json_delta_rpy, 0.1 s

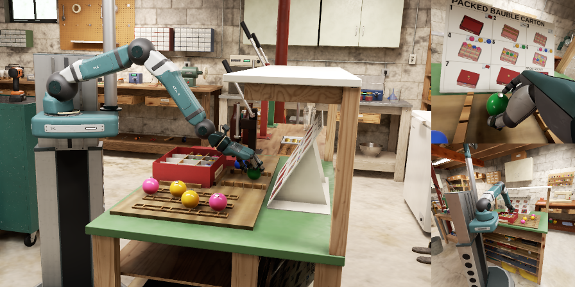R 308 687 889, -22 51 -83, 81 57 13, 40, tips 15 8 124, 15 84 125, 6 43 71. Base. Camera 1797 217 1308, -96 21 -20, 21 98 3

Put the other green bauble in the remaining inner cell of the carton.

{"arm": {"position": {"x": -0.6, "y": -0.5, "z": 0.8}}}
